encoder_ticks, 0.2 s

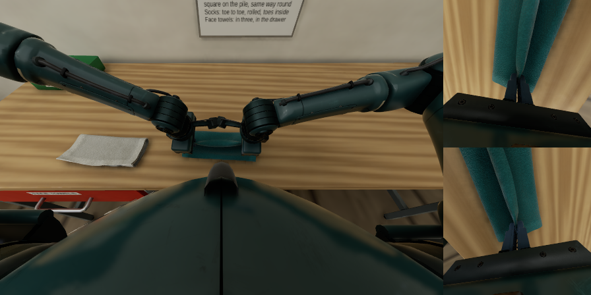R joints 92 31 -106 125 60 -81 13, 401 -84 869, 38 -3 -92, 92 -6 38, 4. L joints 110 29 -126 126 65 -60 10, 407 100 868, 37 -3 -93, -93 7 -37, 5. Torso joints 354. Base. Head 0 55. Camera 101 0 1271, 58 0 -82, 0 -100 0
3090,2396,845,3469,2729,1122,2194,4,3305,2373,613,3477,2791,1365,2159,5,354,0,0,2048,2047,2673

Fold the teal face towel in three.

3071,2390,824,3491,2673,1114,2236,0,3286,2366,597,3503,2719,1352,2221,4,355,0,0,2048,2048,2673
